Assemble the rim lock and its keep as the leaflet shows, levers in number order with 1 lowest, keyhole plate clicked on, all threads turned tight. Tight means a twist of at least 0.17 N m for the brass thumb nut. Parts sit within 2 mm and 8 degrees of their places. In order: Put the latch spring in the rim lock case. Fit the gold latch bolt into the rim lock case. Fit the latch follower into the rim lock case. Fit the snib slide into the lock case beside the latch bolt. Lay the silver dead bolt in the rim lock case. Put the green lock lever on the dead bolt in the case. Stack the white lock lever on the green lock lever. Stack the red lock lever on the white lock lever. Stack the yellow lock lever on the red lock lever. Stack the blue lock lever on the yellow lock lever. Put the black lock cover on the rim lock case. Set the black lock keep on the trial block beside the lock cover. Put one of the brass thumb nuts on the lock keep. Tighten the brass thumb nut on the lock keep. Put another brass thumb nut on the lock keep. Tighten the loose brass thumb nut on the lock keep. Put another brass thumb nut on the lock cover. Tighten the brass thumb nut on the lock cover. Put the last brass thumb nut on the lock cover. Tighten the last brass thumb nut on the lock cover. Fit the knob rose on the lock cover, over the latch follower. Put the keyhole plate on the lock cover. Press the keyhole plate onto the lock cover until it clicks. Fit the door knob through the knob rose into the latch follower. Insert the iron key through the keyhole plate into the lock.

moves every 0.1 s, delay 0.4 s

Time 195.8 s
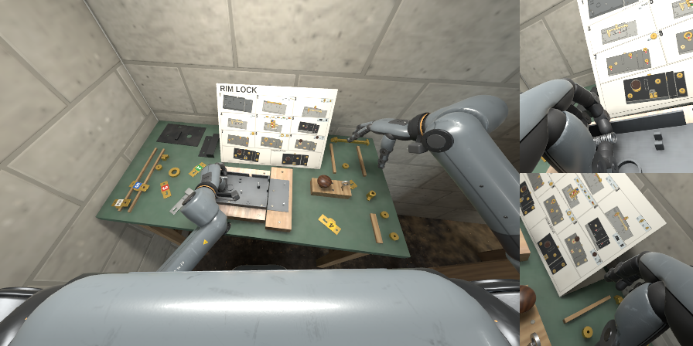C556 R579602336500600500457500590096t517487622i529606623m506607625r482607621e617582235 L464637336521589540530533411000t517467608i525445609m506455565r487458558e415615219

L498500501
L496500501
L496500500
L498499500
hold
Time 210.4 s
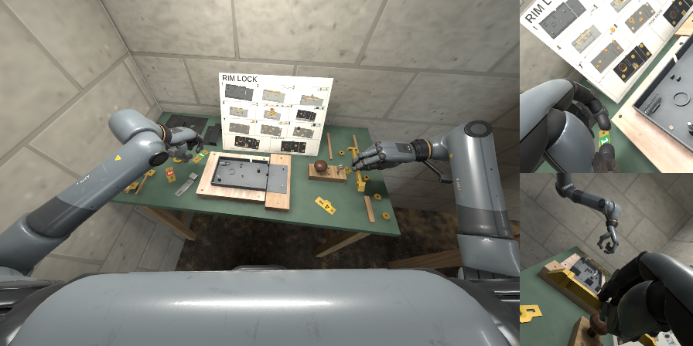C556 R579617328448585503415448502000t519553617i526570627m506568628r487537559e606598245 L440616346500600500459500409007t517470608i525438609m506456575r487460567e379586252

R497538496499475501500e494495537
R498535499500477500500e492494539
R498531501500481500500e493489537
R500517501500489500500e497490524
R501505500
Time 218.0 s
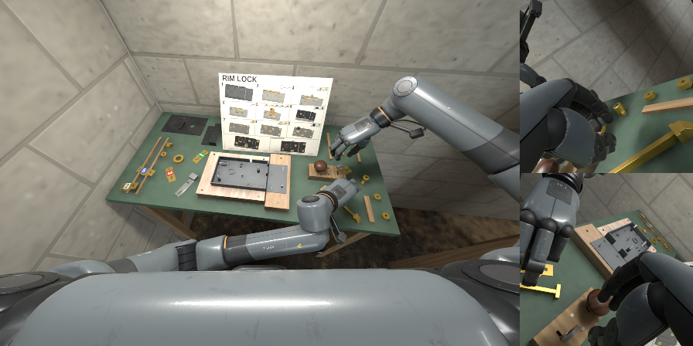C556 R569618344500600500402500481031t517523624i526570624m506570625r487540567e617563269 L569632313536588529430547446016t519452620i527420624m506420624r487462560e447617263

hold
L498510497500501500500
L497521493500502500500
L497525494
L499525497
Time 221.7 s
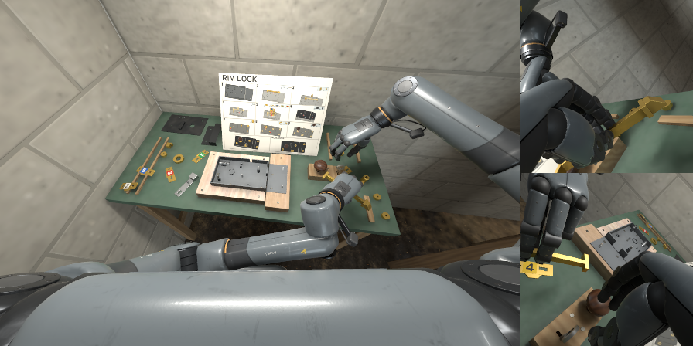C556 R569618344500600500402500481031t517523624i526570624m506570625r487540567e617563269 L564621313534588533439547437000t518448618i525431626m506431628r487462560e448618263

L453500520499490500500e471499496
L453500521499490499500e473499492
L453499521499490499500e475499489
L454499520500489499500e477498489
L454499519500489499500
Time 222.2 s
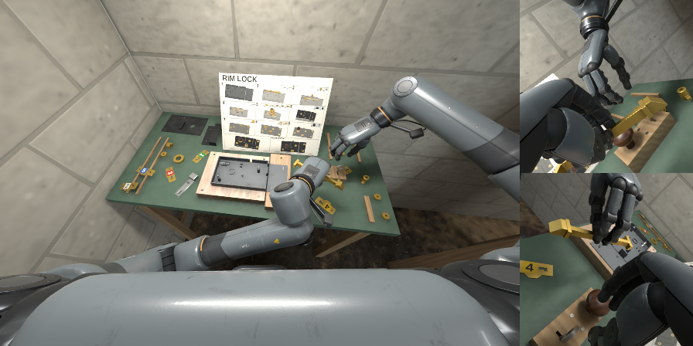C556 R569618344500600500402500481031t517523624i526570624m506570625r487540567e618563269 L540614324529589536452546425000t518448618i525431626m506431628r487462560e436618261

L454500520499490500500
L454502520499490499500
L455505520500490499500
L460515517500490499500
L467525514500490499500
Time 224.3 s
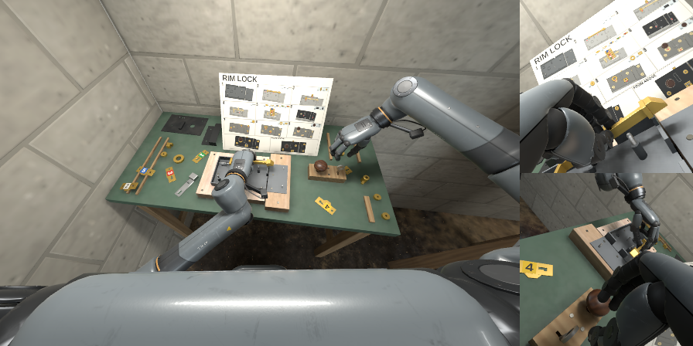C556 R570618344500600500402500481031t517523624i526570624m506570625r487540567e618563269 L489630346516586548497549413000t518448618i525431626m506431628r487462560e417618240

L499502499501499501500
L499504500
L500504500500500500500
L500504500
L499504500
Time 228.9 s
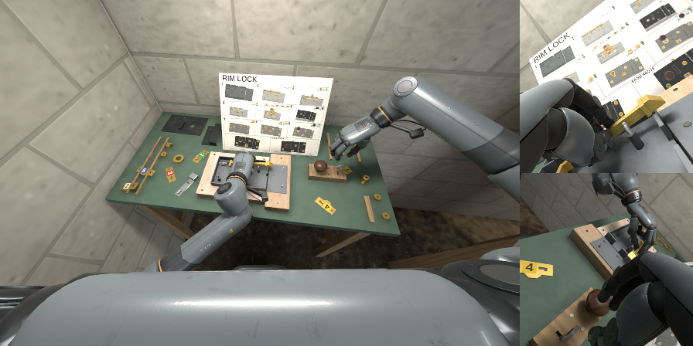C556 R569618344500600500402500481031t517523624i526570624m506570625r487540567e618563269 L488633346512586549496550414000t518447617i525431627m506431628r487462560e418619239

L500499500500500499500
L500498500499500499500
hold
hold
hold
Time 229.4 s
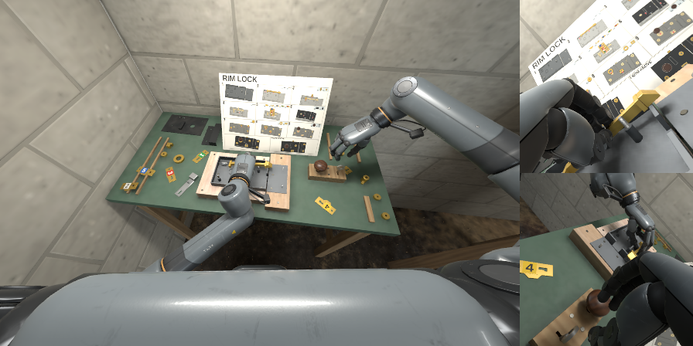C556 R570618344500600500402500481031t517523624i526570624m506570625r487540567e618563269 L488635347504586551491551415000t517446617i526430627m506431628r487462560e419619241

hold
L500499499501501501500
L500499499500501502500
L500500498500500502500
L501502498500500503500
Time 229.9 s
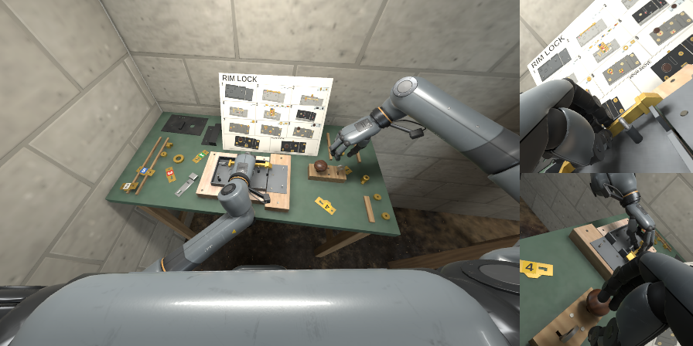C556 R569618344500600500402500481031t517523624i526570624m506570625r487540567e618563269 L488634346504586550491550414000t517447617i526430627m506431628r487462560e419619240

L502504499501500505500
L501504499501500504500
L500504499500500502500
L500505499
L500498500
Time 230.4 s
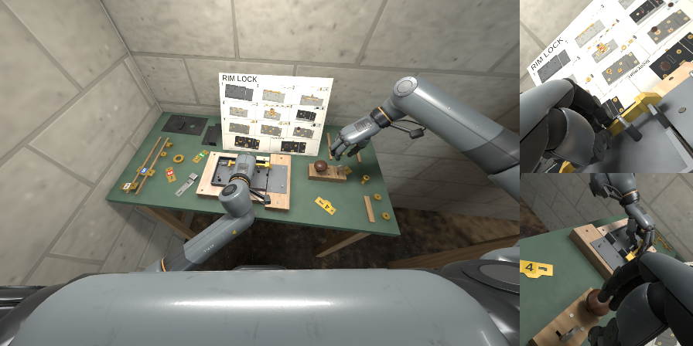C556 R570618344500600500402500481031t517523624i526570624m506570625r487540567e618563268 L488635346501586550489550414000t517447617i526430627m506431628r487462560e419619240

hold
hold
hold
hold
hold
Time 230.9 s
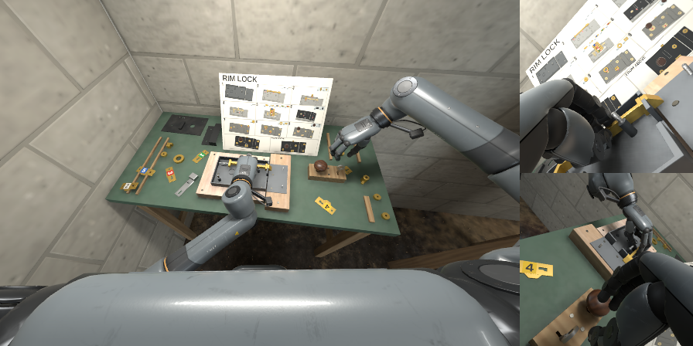C556 R570618344500600500402500481031t517523624i526570624m506570625r487540567e618563269 L488636346498586551487550415000t517446617i526430627m506431628r487462560e420619241

L500499500500501500500
L500498500499502499500
L500498500499502498500
L500499500499501497500
L499500499499500497500
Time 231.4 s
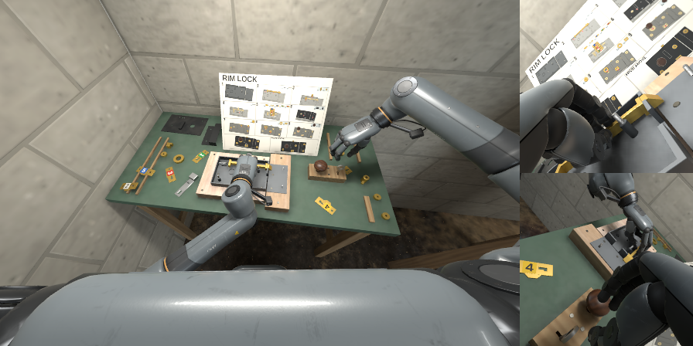C556 R570618344500600500402500481031t517523624i526570624m506570625r487540567e618563269 L488636346498586551487550414000t517446617i526430627m506431628r487462560e420619241

L499501499500500497500
L500502499500500497500
L500502499
L500502499500500499500
L500502499
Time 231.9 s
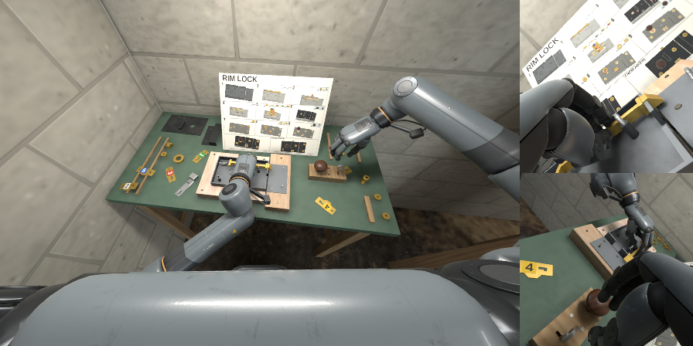C556 R570618344500600500402500481031t517523624i526570624m506570625r487540567e618563268 L488636346502587549487549414000t517446617i526430627m506431628r487462560e419619241

L499502499
hold
hold
hold
R514505497500504500500i500501500 L500500499t502500500i499507498m500506498
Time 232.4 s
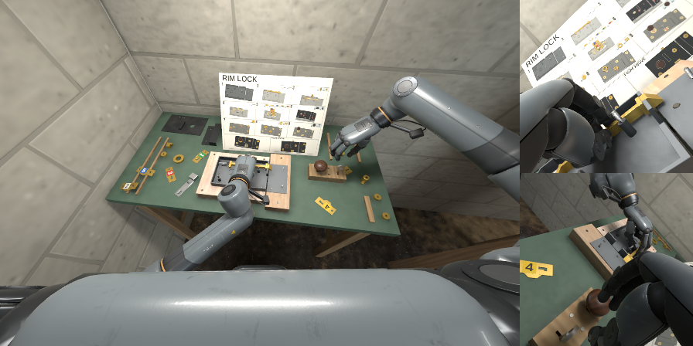C556 R570618344500600500402500481031t517523624i526570624m506570625r487540567e618563268 L489637346505587549489549414000t517446617i526430627m506431628r487462560e418619240

R528510494500508500500 Lt501500500i500501500m500501500
R538513491500511501500 Lt499500500i500499500m500499500
R543514490500512501500 Lt499501500i500499500m500498500
R545515490500513500500 Lt499502500i500499500
R543515491500512500500 L500500500t500503500i500498499m500498499
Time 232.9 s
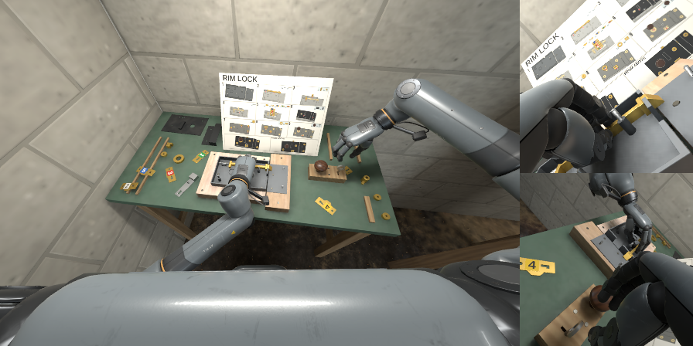C556 R574619343500600500401500486031t517523624i526570625m506570625r487540567e618562267 L489637346505587549489550414001t518448617i526430627m506430628r487462560e419619239

R535512492500510500500e504491487 Lt499515504i500496499m500496498r500499502
R527509494500508500500 Lt499526505i500497498m500497497r500499504
R516505497500505500500 Lt500532506i500501499m500500498r500499505
L499501500t500534505i500504499m500503498r500499504
L499492500t500535505i500505500m500504499r500499503
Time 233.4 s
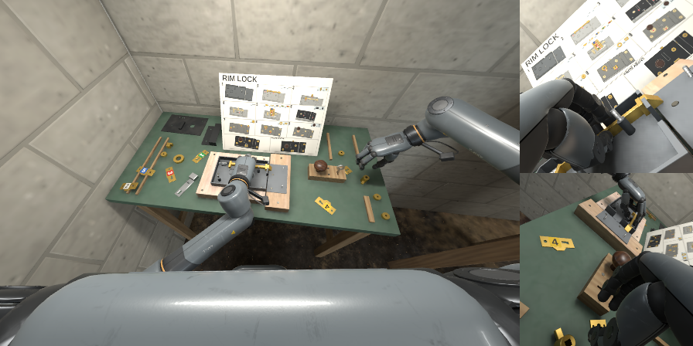C556 R596627339498600500400498508031t517523624i526571625m506570625r487540567e622558256 L488637346505587549489550414006t517449617i526426626m506427628r487462560e418619240

L498482500t499534505r500499502
L492473499496502501500t499528502m500502500
L483468498493504501500t499515500e483493512
L469472494491505501500t499489500e470487507
L455480491490506501500t499481500e461482498
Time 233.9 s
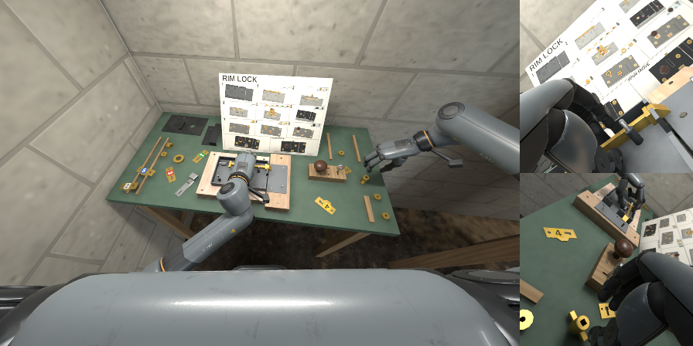C556 R601629337498600500401498514031t517523624i526571625m506570625r487540567e623557254 L488633346505587550489550414033t518478622i526429625m506428624r487461566e418619240

L448487490489506502500t500482500e456477492
L447492489489506502500
L448495489489506502500
L448496489489506503500t500498500
L447495489489506503500
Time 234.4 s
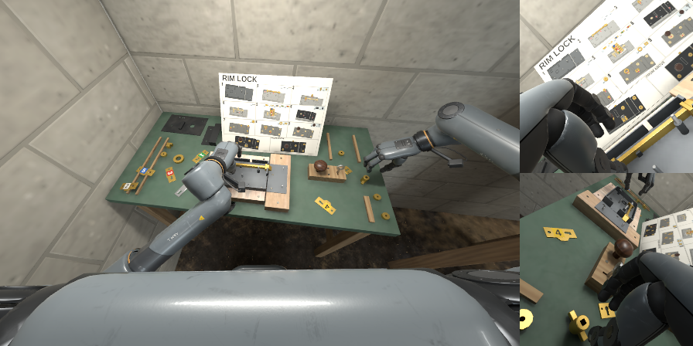C556 R601629337498600500401498514031t517523624i526571625m506570625r487540567e623556254 L472620343507593536480537409037t516483624i526430625m506430624r487460566e406613243

L447495489489506503500
L449496490490506503500
L451496490490506503500
L458496491491505503500
L468496493493504503500
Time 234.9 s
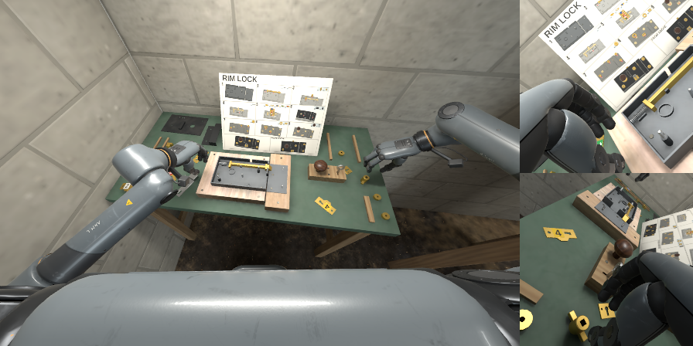C556 R601629337498600500401498514031t517523624i526571625m506570625r487540567e623557254 L443617336505599516468517407031t517477624i526430625m506430624r487460566e384595234

L482498496
hold
hold
hold
R498512499501499500500
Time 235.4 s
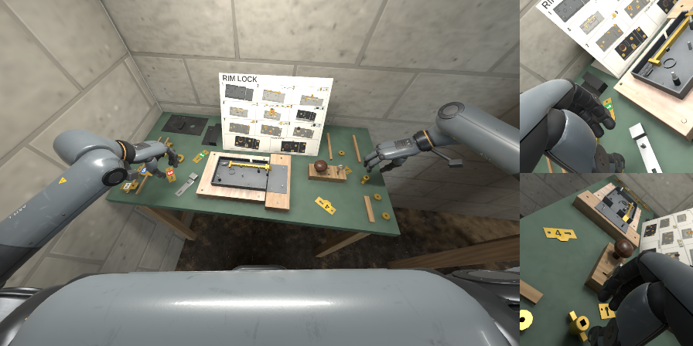C556 R601629337498600500401498514031t517523624i526571625m506570625r487540567e623557254 L421615331500600501458501409031t517477624i526430625m506430624r487460566e374578228

R496525498
R497529498
R500525499
R500520500
R500514500
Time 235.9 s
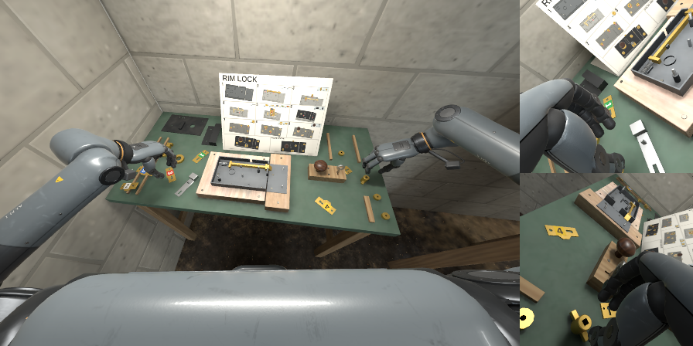C556 R601633337498600501401498513031t517523624i526571625m506570625r487540567e623558254 L421615331500600501458501409031t517477624i526430625m506430624r487460566e374578227

hold
R500502500
R500500500
hold
Rt500503500i500498500m500496500
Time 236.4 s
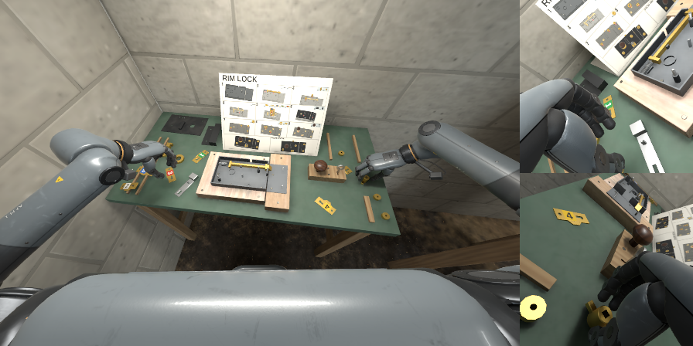C556 R600644337498600501401498513031t517523624i526571625m506570625r487540567e621565255 L421615331500600501458501409031t517477624i526430625m506430624r487460566e374578227

Rt500505500i500496500m500494500
Rt500505500i500496500m500494500
Rt500504500i500495500m500494500
Rt500504500i500496500m500494500
Rt500504500i500495500m500494499
Rt500499500i500495500m500499499
Ri500495500
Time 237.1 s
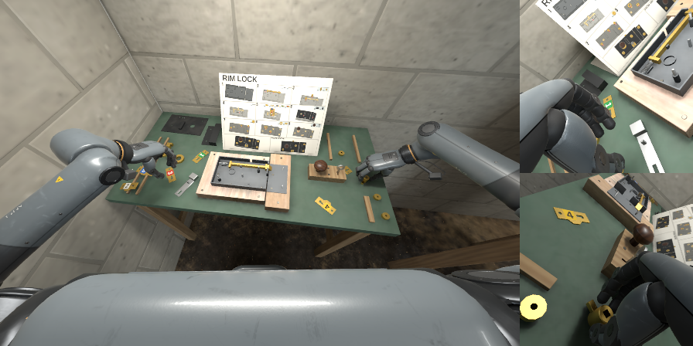C556 R600644337498600501401498513023t517527624i525568625m506565625r487540567e621565255 L421615331500600501458501409031t517477624i526430625m506430624r487460566e374578227

Rt500505499i500499500m500497499
Rt501512497i500498499m500494498r500500498
Rt501515496i500497498m500493498r500500497
Rr500500497
Rt501512497i500495499r500500497
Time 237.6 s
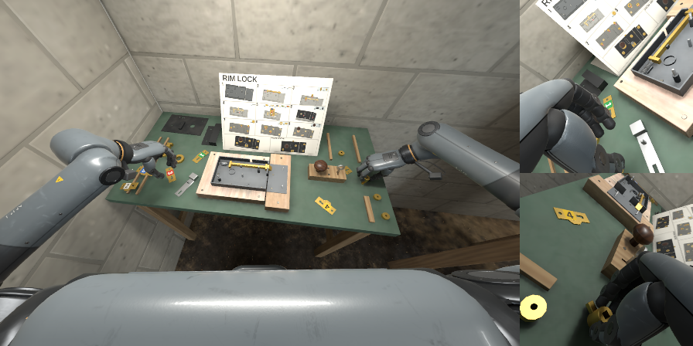C556 R600644337498600501401498513017t517528624i525561625m506561625r487540567e621565255 L421615331500600501458501409031t517477624i526430625m506430624r487460566e374578227

R500500500r500500497
Rr500500497
R500499500
R500496500i500495498r500500497
R500492500
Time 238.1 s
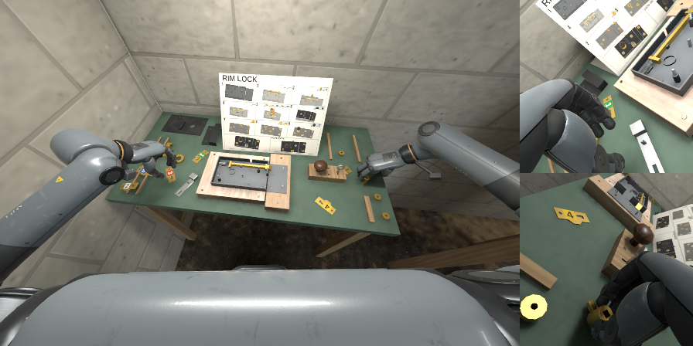C556 R600644337498600501401498513014t517531623i525562624m506560625r487540563e621565255 L421615331500600501458501409031t517477624i526430625m506430624r487460566e374578227

R500490500
R498489499r500501499
R486486495501498500500t501512497m500493497e503487497
R473482491501496500500t501514496i500494498m500492497r500501499e504483494
R461485486500495500500t501515495i499493498m500492496r500501499e504483492 L499500500
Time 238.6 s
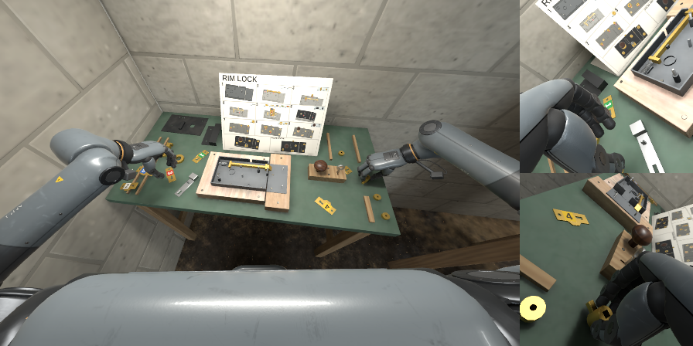C556 R600642337498600501401498513014t517531624i525562624m506560625r487540559e622564254 L420615331500600501458500409031t517477624i526430625m506430624r487460566e374578227

R452490483500494501500t501516495m500491496r500501499
R448494482500494501500r500501499
R448495483500494500500
R448496483500493500500
R447495485500493501500
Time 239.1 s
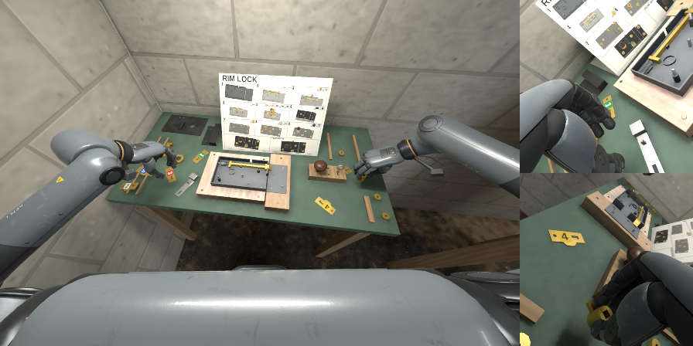C556 R590635333498600501400498508014t517531623i525562624m506560625r487542557e623557252 L420615331500600501458500409031t517477624i526430625m506430624r487460566e374577227

R446495487500494501500
R446496490500494501500e494516516
R445496494500494501500
R445495497500494501500
R445495500500494501500
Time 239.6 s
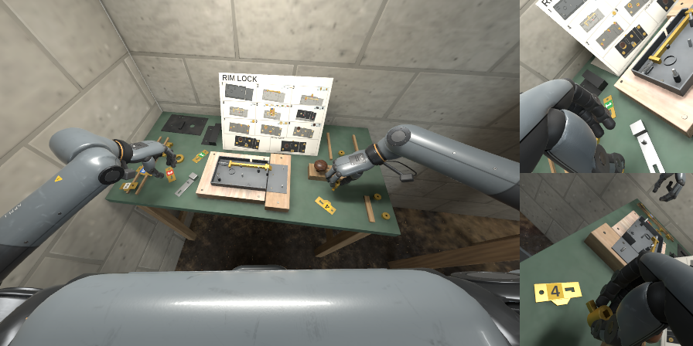C556 R561632324498600501400498496014t517531623i525562624m506560625r486542556e623557252 L420615331500600501458501409031t517477624i526430625m506430624r487460566e374577228

R445495503500494501500
R446495507500494500500
R446495510500494500500
R446495514500494501500
R448495516501494501500
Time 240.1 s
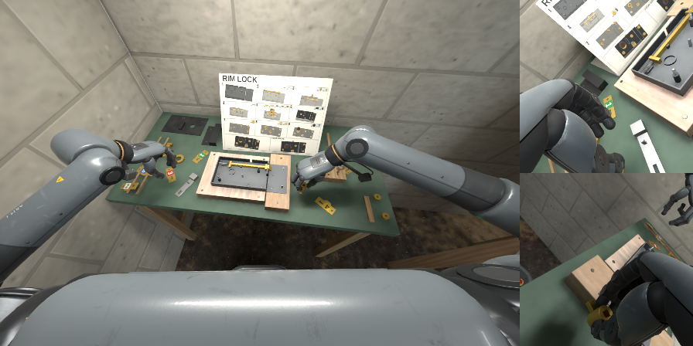C556 R531630321497600501401497484014t517531623i525562624m506560625r486542556e617570265 L420616331500600501458500409031t517477624i526430625m506430624r487460566e374578227

R449495518501493501500
R449495520500494501500
R450495521500494500500
R450497521501494500500
R455504518501494501500
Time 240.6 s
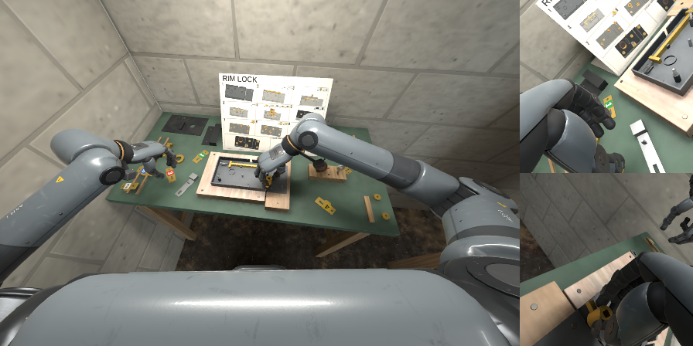C556 R502627328497600501404497473014t517531623i525562624m506560625r486542556e599582286 L420616331500600501458500409031t517477624i526430625m506430624r487460566e374578227

R463511515501495501500
R479510509
R494505504
R501502501
hold
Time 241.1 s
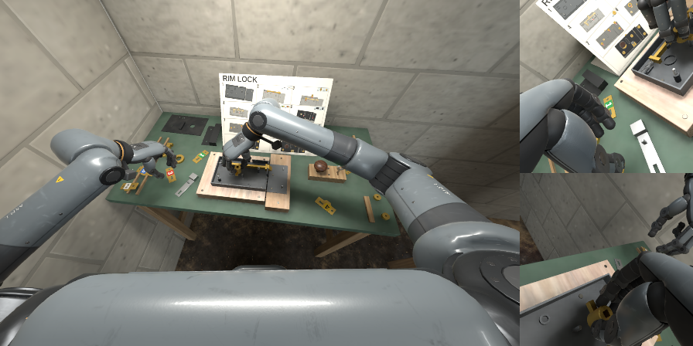C556 R475627338497600500408497461014t517531623i525562624m506560625r486542556e572583302 L420616331500600501458500409031t517477624i526430625m506430624r487460566e374578227

hold
hold
R501501503501497501500
R503502505501495502500
hold
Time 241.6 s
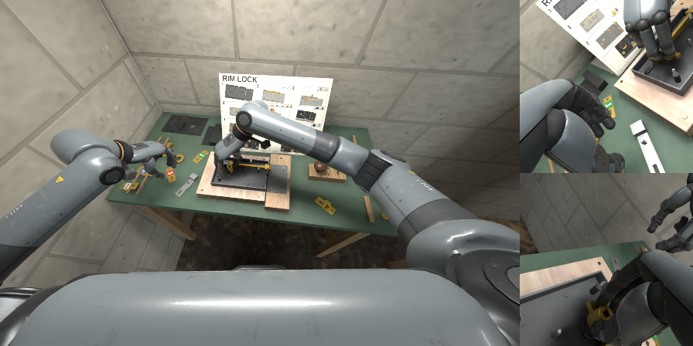C556 R469630341497600501409497459014t517531623i525562624m506560625r486542556e565583304 L420616331500600501458501409031t517477624i526430625m506430624r487460566e374578227

hold
hold
hold
R500500500499499500500
R500501501
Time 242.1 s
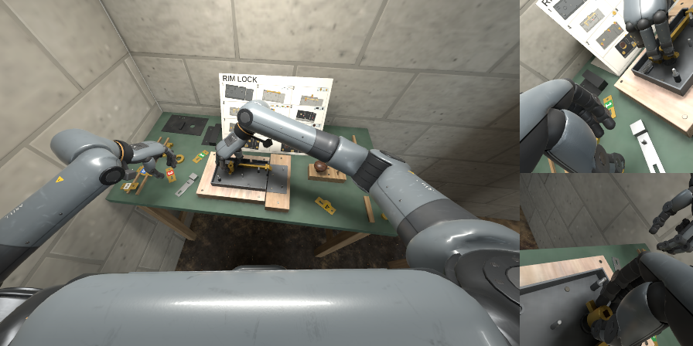C556 R470630342495600501411496455014t517531623i525562624m506560625r486542556e565583304 L420616331500600501458501409031t517477624i526430625m506430624r487460566e374578227

R500502500500499500500
R500504499500499500500
R500505499
R500505500
R500505500
R500504500
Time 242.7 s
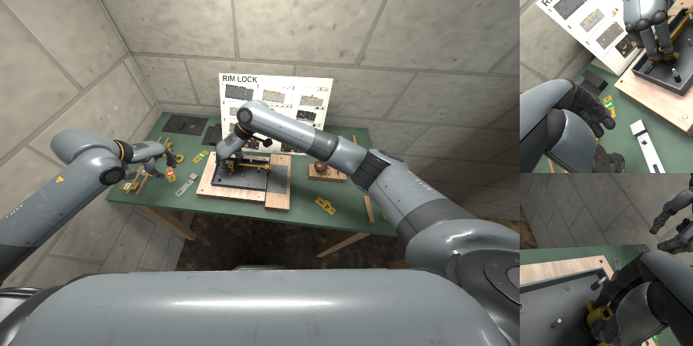C556 R470631342495600501411496454014t517531623i525562624m506560625r486542556e564583304 L420616331500600501458501409031t517477624i526430625m506430624r487460566e374578227

R500502500
hold
hold
hold
Lt500504501i501495501m500504498
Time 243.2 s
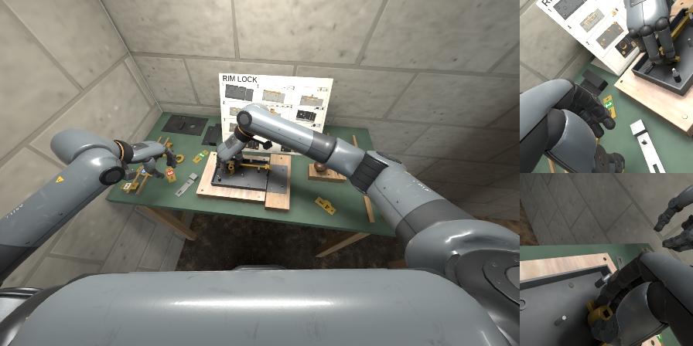C556 R470634342495600500411495454014t517531623i525562624m506560625r486542556e564584304 L420616331500600501458501409031t517477624i526430625m506430624r487460566e374578227

Lt500514502i502484502m500516487
Lt500526500i503473500m500525468
Lt500530497i503473497m500519463
Lt500522496i502482497m500508471
Lm500502483
Lm500501491
hold
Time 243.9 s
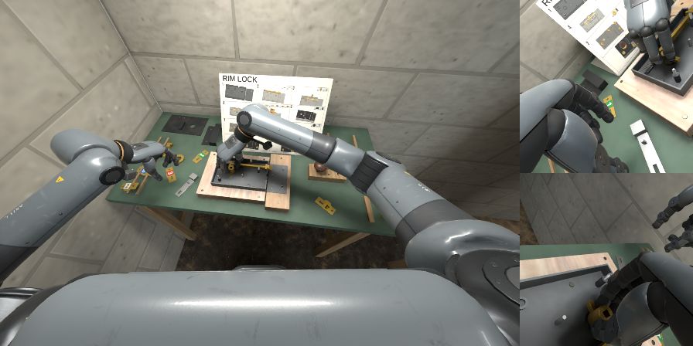C556 R470634343495600500411495454014t517531623i525562624m506560625r486542556e564584304 L420616331500600501458501409044t517491626i527413627m506448608r487460566e374578227

Rt501512497i500494498m500494498 Lt500491502i500502501
Rt500504499i500498499m500498499 Lt500485502i499508501
Rt500499500i500501500m500501500 Lt500483501i499511501
Rt500499500m500501500 Lt500487500i499512500
Rt500499500i500502500m500502500 Lt500489500i499512500
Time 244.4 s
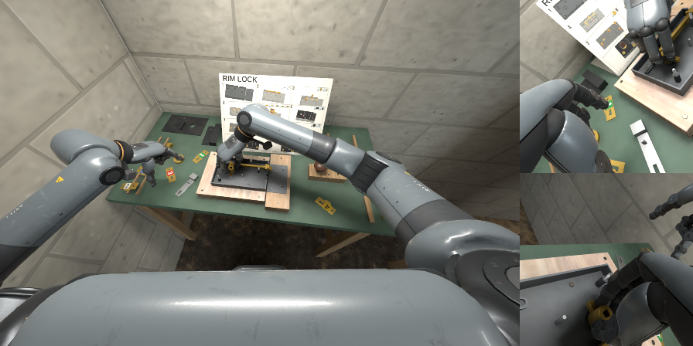C556 R470634343495600500411495454014t517531623i525562624m506560625r486542556e564584304 L420616331500600501458501409071t517513622i529395624m506456576r487460566e374578227

Rt500498500i500503500m500502500 Lt500487500i499512500
Rt500496500i500504500m500503500 Lt500484500i499512500
Rt500497500i500502500m500503500r500500501 Li499512500
Rt500499500i500501500m500504499r500499505 Lt500492500i499512500
Rm500502499 Lt500505500i500502500
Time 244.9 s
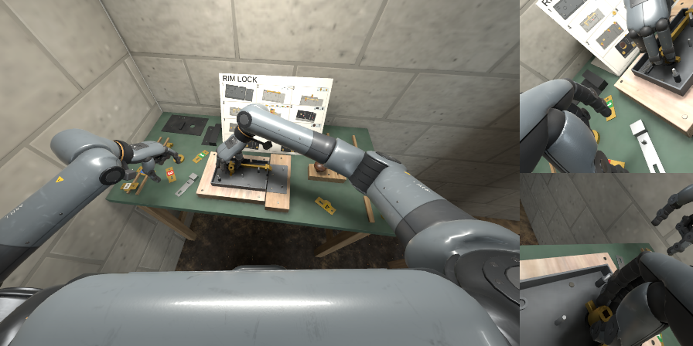C556 R470634343495600500411495454018t517529624i525564625m506562625r486542556e564584304 L420616331500600501458501409042t517492624i527411625m506457575r487460566e374578227

Rr500499505 Lt500493498i499510498m500500498r500500499
Rr500499505 Lt500499500i500503500m500499500r500499500
Rr500499505 Lt500497500i500504500
Lt501489498i499511497m500500499r500500499
Lt500500501i500501500m500501500r500500501
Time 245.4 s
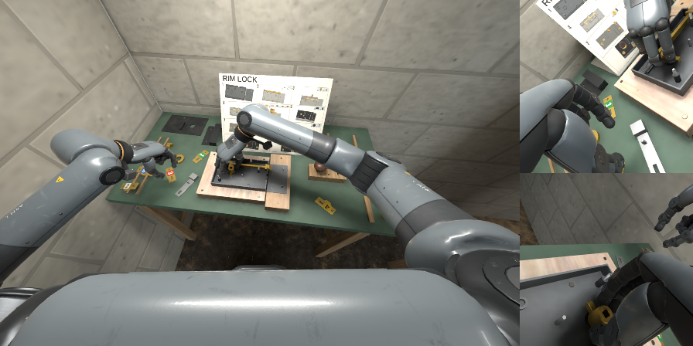C556 R470634343495600500411495454025t517526624i525567625m506567625r487542559e564584304 L420616331500600501458501409018t517476624i526428625m506457575r487460566e374578227

Rr500500501 Lt501492498i500508498m500501499r500500499
L500501502499498500500t500505501i501495502m500500501r500500501
L499503512499488499500
R501501500 L498506523499477498500
L499507528499473498500
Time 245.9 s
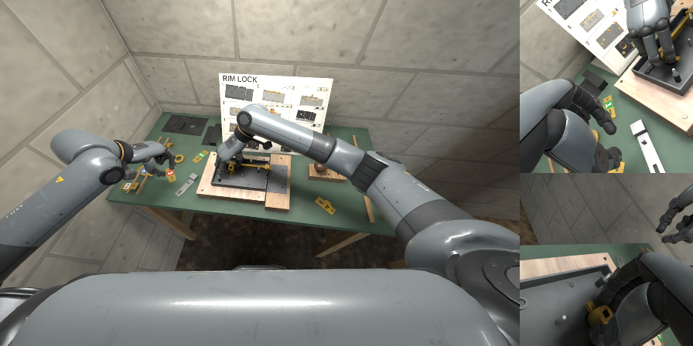C556 R470634343495600500411495454025t517526624i525567625m506567624r487540566e564584304 L420616331500600501458501409006t517469623i525438623m506456574r487460566e374578227

L499507529499472498500i500499500
L498506529499472498500
L498506528500472498500
L499506528501471499500
R500497500 L499507528501471498500
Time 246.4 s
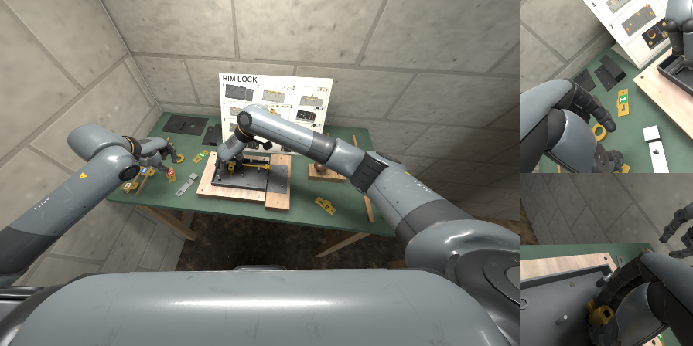C556 R470634343495600500411495454025t517526624i525567625m506567624r487540567e564584304 L420618339503600499485499401013t517474623i525434625m506456575r487460567e376582235

R499487500e502492505 L499507528501472498500
R501476500500501500500 L499507528501472498500
R512474497499507499500 L498506528501472498500
R527478494499514499500 L499506527502472498500
R541484492500520499500 L500506527502472499500
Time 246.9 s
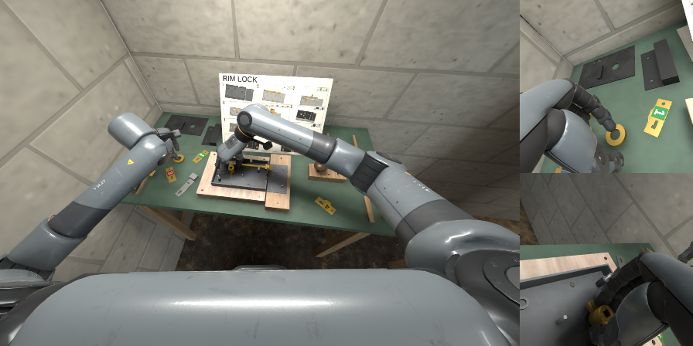C556 R470634343495600500411495454025t517526624i525567625m506567624r487540567e564584304 L420622355508600501538497408013t517474624i525433625m506456575r487460567e384593253

R550489490499523499500 L500506527502472499500
R553493489499524499500 L499506528503472499500
R553495489499524499500 L499506528503472499500e528495533
R553495489499524499500 L498507527503472499500e529491533
R553495490499525499500 L498506527503472499500e532487533
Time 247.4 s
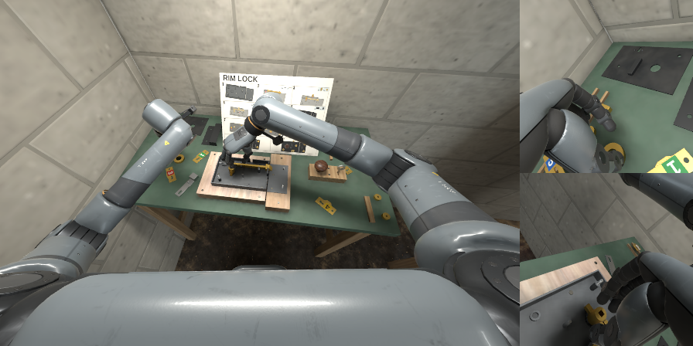C556 R481622340497600501404497472025t517526624i525567625m506567624r487540567e579581301 L419625371511599507580496440013t517474624i525433625m506456575r487460567e399599271

R553496490499524499500 L499506527503472499500
R551496490498523499500 L499505525503475500500
R543496491498520499500 L499504515502485500500
R533497493499515499500 L499502505501495500500
R517498495500508499500 L498500500501499500500
